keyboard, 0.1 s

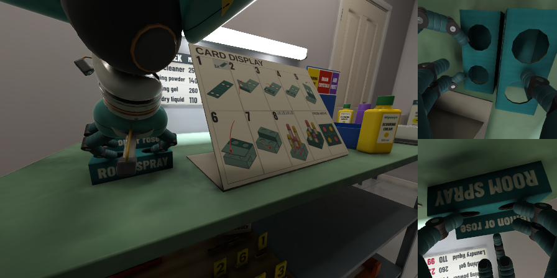R -150 78 275, -40 61 68, -90 -12 -42, 58, tips 0 -38 136, 12 38 138, -12 38 138. L -180 28 322, 11 98 -17, -52 21 83, 88, tips 0 51 146, 12 -54 147, -12 -54 147. Base. Head 17 11. Camera 134, 0 20 98, 100 0 0

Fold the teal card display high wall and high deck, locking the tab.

R> z6 L> f1 z3 thumb 0 2 0
